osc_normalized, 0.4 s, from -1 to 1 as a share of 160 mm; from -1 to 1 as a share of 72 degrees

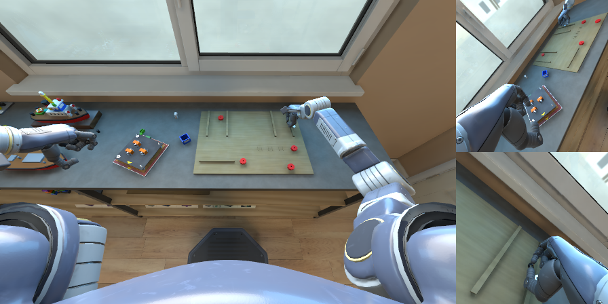R 664 -306 30, 2 0 -100, 100 0 2, 3, tips 18 33 107, 18 58 108, 7 45 64, -10 42 58, -22 41 52. L 344 420 232, 0 -1 -100, -88 48 0, 21, tips 17 -22 107, 17 -72 108, 6 -43 74, -10 -40 66, -21 -39 60. Base. Head 0 57. Camera 103 1 632, 54 0 -84, 0 -100 0

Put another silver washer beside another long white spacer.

[-0.001, 0.000, 0.359, 0.000, 0.000, 0.000, 1.00, 0.000, 0.000, 0.000, 0.000, 0.000, 0.000, 0.000, 0.000, 0.000, 0.000, 0.000, 0.000, 0.000, 0.000, 0.000, 0.000, 0.000, 0.000, 0.000, 0.000, 0.000, 0.57, 0.000, 0.000, 0.000, 0.000, 0.000, 0.000, 0.000, 0.000, 0.000, 0.000, 0.000, 0.000, 0.000, 0.000, 0.000, 0.000, 0.000, 0.000, 0.000, 0.000]
